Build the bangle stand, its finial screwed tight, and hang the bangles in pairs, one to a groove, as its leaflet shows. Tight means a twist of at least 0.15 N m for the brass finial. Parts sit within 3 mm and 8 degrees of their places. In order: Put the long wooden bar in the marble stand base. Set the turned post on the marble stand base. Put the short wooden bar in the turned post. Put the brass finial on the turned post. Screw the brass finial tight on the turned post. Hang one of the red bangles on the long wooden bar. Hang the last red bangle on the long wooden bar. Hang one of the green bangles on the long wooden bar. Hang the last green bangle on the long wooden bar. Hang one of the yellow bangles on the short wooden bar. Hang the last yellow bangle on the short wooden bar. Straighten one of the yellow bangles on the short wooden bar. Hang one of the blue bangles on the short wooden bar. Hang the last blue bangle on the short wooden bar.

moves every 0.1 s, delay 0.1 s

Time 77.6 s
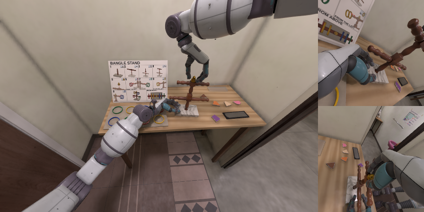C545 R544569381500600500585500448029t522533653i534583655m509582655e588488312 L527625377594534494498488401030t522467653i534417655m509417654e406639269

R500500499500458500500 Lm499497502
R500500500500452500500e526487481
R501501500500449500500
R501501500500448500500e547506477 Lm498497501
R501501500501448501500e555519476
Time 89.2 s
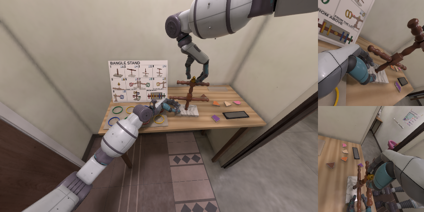C545 R544569381500600500587500450029t521533653i534583655m509583655e587486311 L528625377594534494498488401030t522467653i534417655m509417654e406639269

R500500500500458500500 Lm499497502
R500499500500452500500e527486480
R501500500500449500500
R500500500501448501500e550509477 Lm498497501
R500501500501448501500e561529478
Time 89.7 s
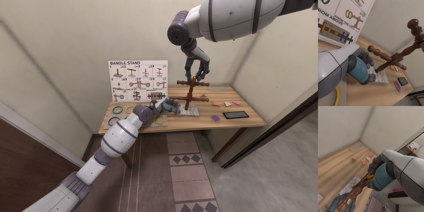C545 R544569381501600499595499532029t521533653i534583655m509583655e598481303 L528625377594534494498488401030t522467653i534417655m509417655e406639269

R502501500501448501500
R503501500500448501500
R501501500500449502500e549520467 Lm499497501
R500500500501452502500
R501500501501455502500e535520473
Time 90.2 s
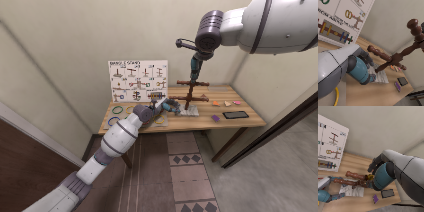C545 R544569381502600499528500596029t521533653i534583655m509583655e626493290 L527624377594534494498488401030t522467653i534417655m509417655e406639269

R502501501500459502500
R501500502500463502500
R501500502500465502500e516518489
R501501502500466502500
R501501502500466502500 Lm500498501
